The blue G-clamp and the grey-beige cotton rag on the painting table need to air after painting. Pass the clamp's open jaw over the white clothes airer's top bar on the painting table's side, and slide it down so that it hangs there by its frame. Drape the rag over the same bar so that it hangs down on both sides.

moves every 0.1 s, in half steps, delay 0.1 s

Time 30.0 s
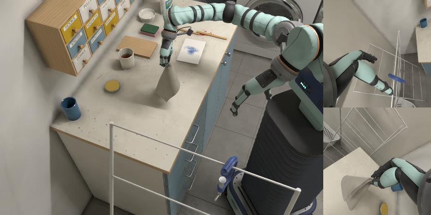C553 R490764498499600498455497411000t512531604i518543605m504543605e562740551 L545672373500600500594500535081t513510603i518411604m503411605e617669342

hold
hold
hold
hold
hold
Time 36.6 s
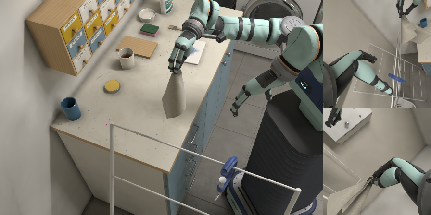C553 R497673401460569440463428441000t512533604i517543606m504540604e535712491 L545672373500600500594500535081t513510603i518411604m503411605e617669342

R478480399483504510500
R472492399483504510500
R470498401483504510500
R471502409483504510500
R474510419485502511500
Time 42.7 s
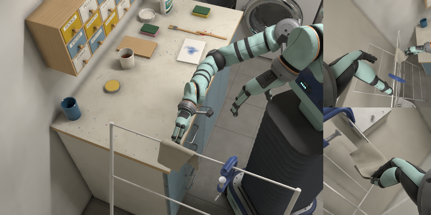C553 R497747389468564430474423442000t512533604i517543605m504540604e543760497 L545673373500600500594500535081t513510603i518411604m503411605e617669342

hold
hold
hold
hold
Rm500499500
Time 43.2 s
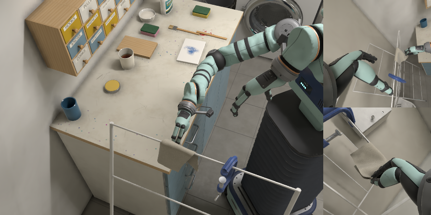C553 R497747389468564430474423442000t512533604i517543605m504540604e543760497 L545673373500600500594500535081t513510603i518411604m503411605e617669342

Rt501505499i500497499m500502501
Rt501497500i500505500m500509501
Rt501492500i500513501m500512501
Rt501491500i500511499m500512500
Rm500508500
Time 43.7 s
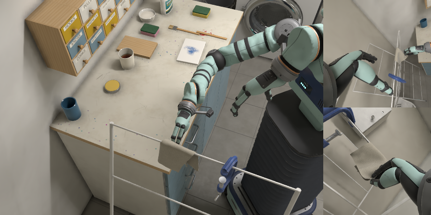C553 R497747389468564430474423442008t513529604i518550606m504549605e543760497 L545672373500600500594500535081t513510603i518411604m503411605e617669342

hold
Ri500501500
Rt500498500i500502500m500502500
R507494511t500492500i500507500m500508500
R514490523t500487500i500513500m500513500
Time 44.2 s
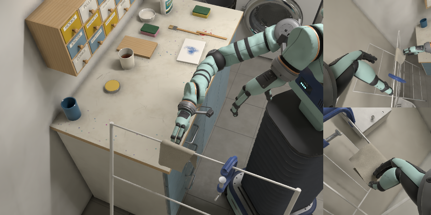C553 R497747389468564430474423442020t513523604i518555605m504556605e543760497 L545673373500600500594500535081t513510603i518411604m503411605e617669342

R519484536t500483500i500517500m500516500
R522482544t500482500i500518500m500517500
R525480549t500481500i500518500m500518500
R527476555t500484499i500514500m500518500
R532470565t500488499
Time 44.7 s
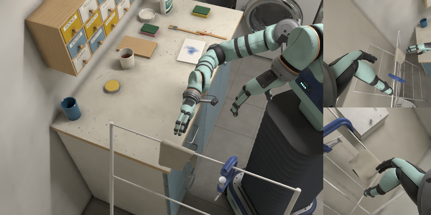C553 R503743401467564430474423442070t513498605i518581605m503580605e545761507 L545672373500600500594500535081t513510603i518411604m503411605e617669342

R535468572i500506499
R534470568i500503499
R530474559
R522480542
R516486526
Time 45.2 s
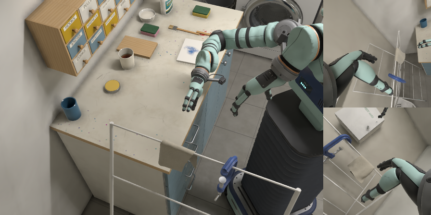C553 R511736418467564430474423442081t513490603i518589604m503590605e549758525 L545672373500600500594500535081t513510603i518411604m503411605e617669342

R509490511
hold
hold
hold
hold
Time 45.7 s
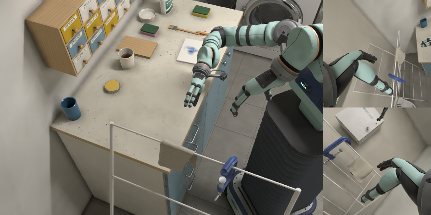C553 R512735421468564430474423442081t513490603i518589604m503590605e550756528 L545673373500600500594500535081t513510603i518411604m503411605e616669342

hold
hold
hold
R502498500
hold
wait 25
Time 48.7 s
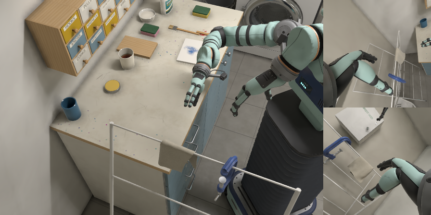C553 R512735421468564430474423442081t513490603i518589604m503590605e550756528 L545672373500600500594500535081t513510603i518411604m503411605e617669342

hold
hold
hold
hold
hold
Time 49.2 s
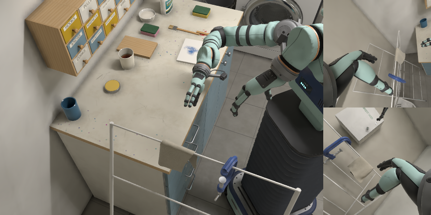C553 R512735421468564430474423442081t513490603i518589604m503590605e550756528 L545672373500600500594500535081t513510603i518411604m503411605e617669342

hold
hold
hold
hold
hold
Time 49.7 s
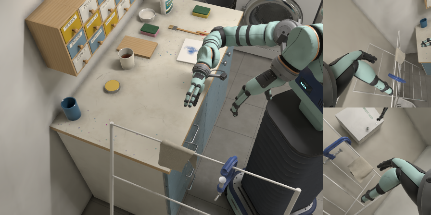C553 R512735421468564430474423442081t513490603i518589604m503590605e550756528 L545672373500600500594500535081t513510603i518411604m503411605e617669342

done
